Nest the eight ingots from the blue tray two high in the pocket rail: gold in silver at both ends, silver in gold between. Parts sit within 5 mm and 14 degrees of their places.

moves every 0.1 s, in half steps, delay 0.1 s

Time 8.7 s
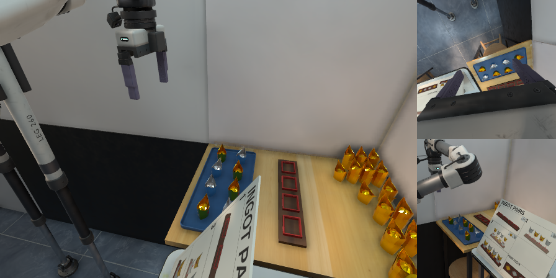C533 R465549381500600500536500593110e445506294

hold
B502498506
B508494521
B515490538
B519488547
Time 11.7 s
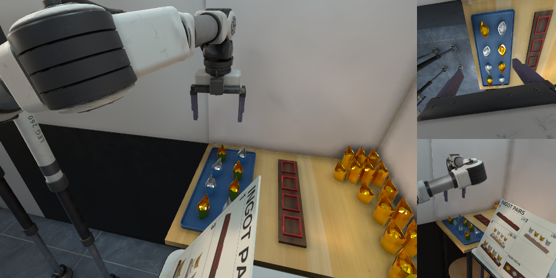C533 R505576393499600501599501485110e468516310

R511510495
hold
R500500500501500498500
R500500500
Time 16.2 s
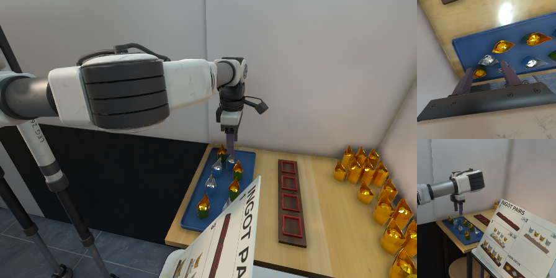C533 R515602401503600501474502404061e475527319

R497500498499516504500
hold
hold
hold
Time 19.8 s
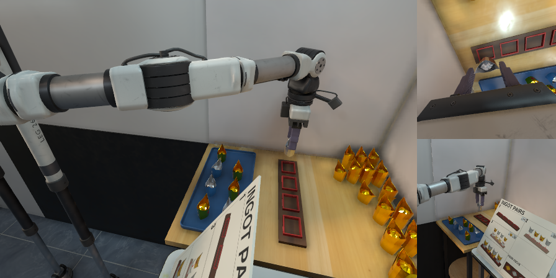C533 R560598397499600500476500403055e482535351

R503500500
hold
hold
hold
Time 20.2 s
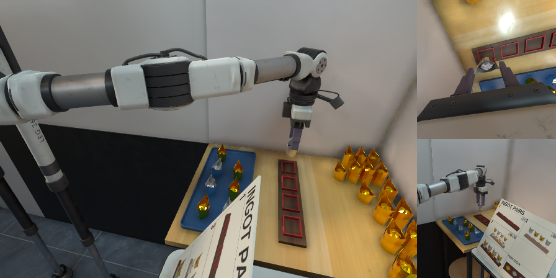C533 R561598397500600500476500403055e482536353

hold
R500526500
R500552500
R498562499
R500552500
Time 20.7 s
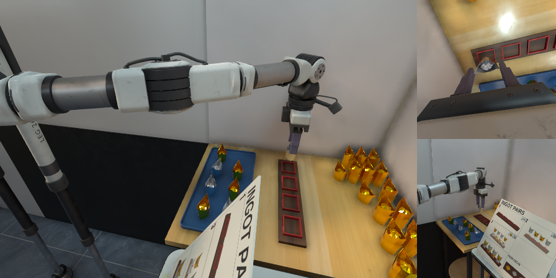C533 R561601397500600500476500403055e482538353

R498540499
R500528500
R500514500
hold
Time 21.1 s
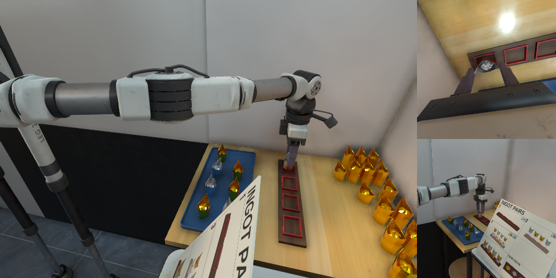C533 R561612397500600500476500403055e482543353

R500500500
hold
R500500500500498500506
hold
hold
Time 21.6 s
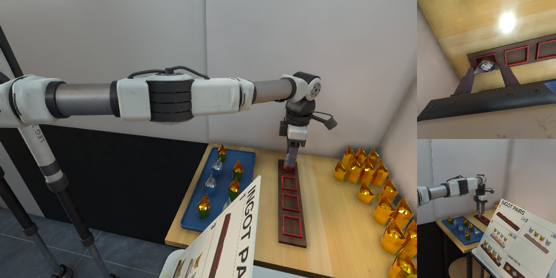C533 R561613397500600500477500403055e482543353

hold
hold
hold
R500496500
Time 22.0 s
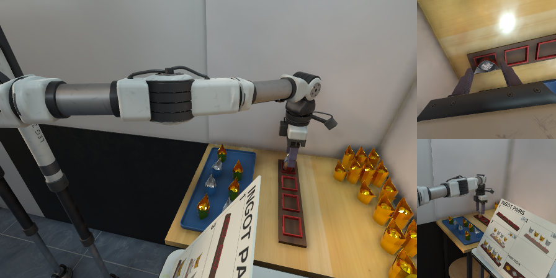C533 R561613397500600500477500403061e482543353

R500478500
R500462500
R500472500
R500490500
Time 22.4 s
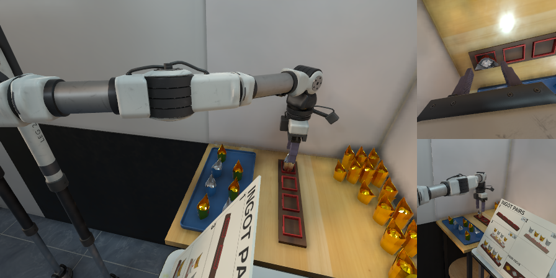C533 R561608397500600500477500403061e482541353

hold
hold
R494500498500490500476
R485500497501478498500
R479500495502472497500
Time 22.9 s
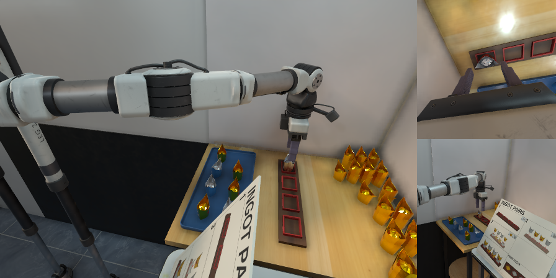C533 R560607397500600500480500402061e482540352

R476500495502470497500
R473500493501468498500
R470500493501466498500
R466500492502466497500
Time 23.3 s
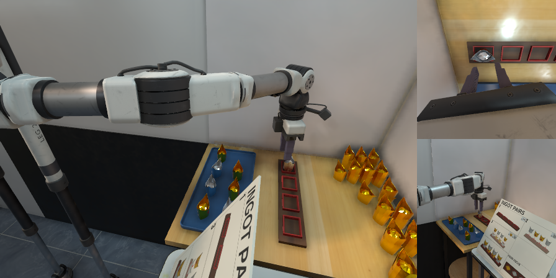C533 R556607396502600501499501400037e481538341

R464500491502466497500
R463500493504464498500
R461500492503464500500
R461500492501464498500
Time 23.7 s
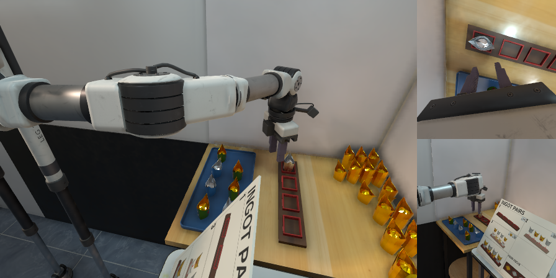C533 R547607394504600504528503404037e479537330

R463500493502462497500
R463500493502462497500
R463500490502462497500
R461500492502462497500
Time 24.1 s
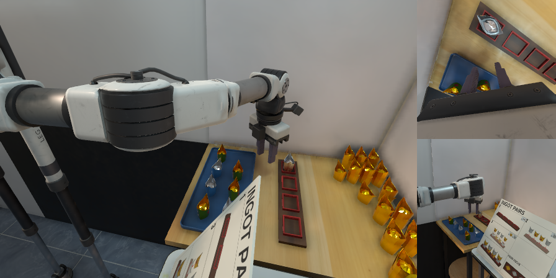C533 R539607392505600507553503416037e477536321

R461500492504462498500
R463500493503464500500
R464500491501464498500
R466500492502464497500
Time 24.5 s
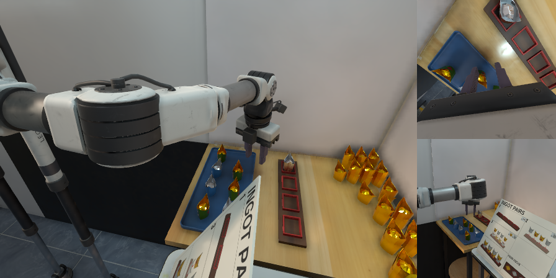C533 R532607390505599510573503431037e473536313

R469500495502464497500
R474500496502466497500
R476500495501466498500
R479500495501468498500
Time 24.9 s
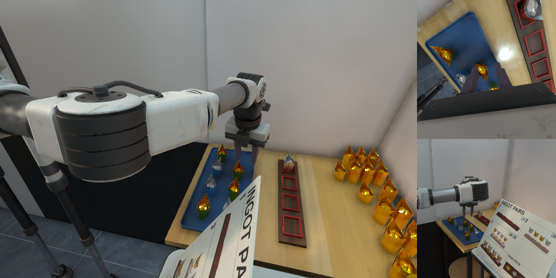C533 R525607389505599513589502454037e470536307

R481500496501470498500e490510483
R485502497501472498500
R487502498501474498500
R493500500501484498500
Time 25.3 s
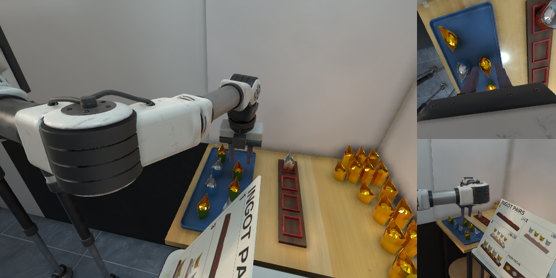C533 R520607388503599515598500478037e469537304

hold
hold
hold
R500520503
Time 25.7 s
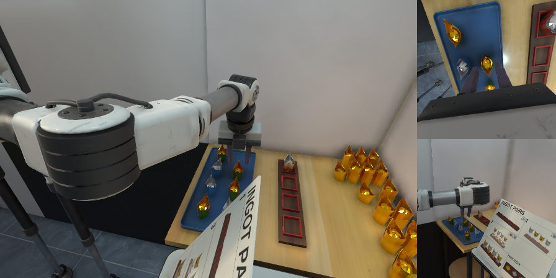C533 R519607388503599516599500485037e468538303

R500538503
R500546503
R500540500
R500530500
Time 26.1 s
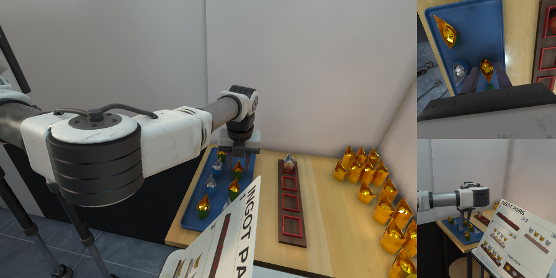C533 R519615389503599516599500485037e469541304

R500522500
hold
R500504500
hold
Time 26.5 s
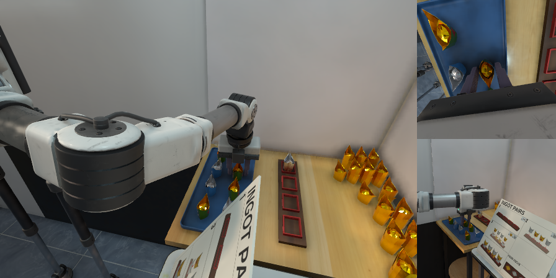C533 R519618389503599516599500485037e469543304

hold
R500500500500500500494
hold
hold
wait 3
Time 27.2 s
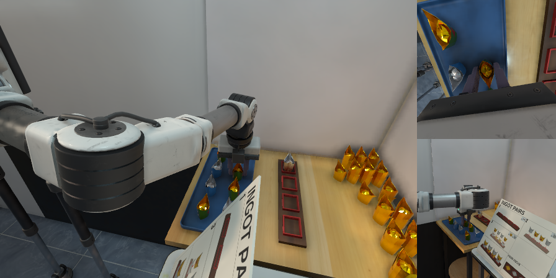C533 R519618389503599516599500485032e469544304

R500488500
R500470500
R507448498
R519430494
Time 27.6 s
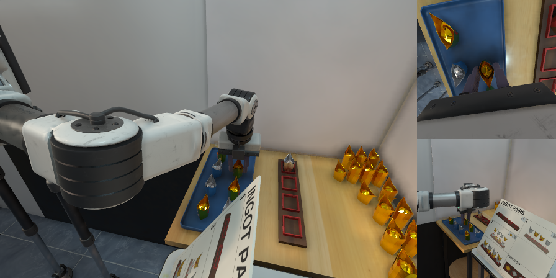C533 R519616389503599516599500485032e469542304

R544436487500504500500
R570462482
R588484478502504501500
R596496474500506500500
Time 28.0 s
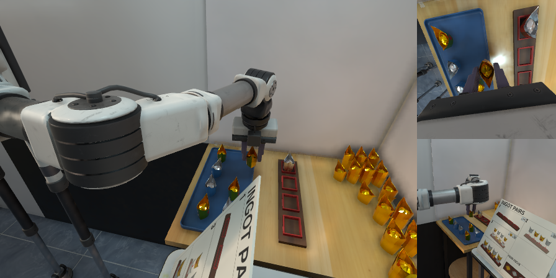C533 R531603385503599516599500483032e470537306

R593500474500506500500
R587500477500506500500
R573500482500506497500
R555500486500506497500
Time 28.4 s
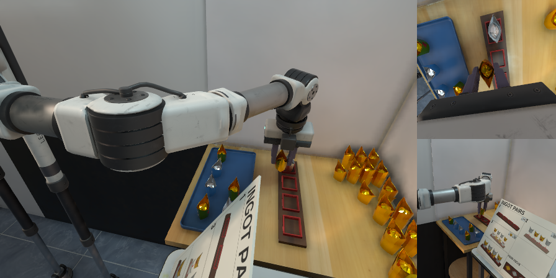C533 R550603380503599517598501479032e475539316

R534502490
hold
R504500498
hold
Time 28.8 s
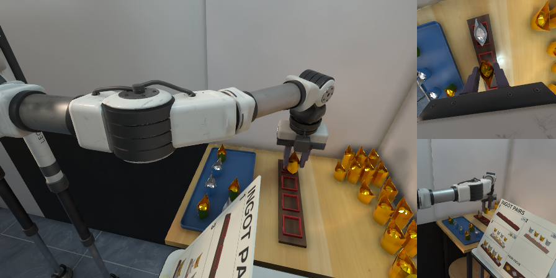C533 R556603379504599516597500477032e477540321

hold
R500526503
R500550503
R499560502
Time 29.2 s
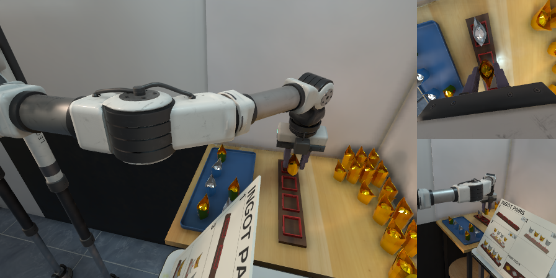C533 R556605379504599516597500476032e477541322

R500552500
R500538500
R500526500
R500514500
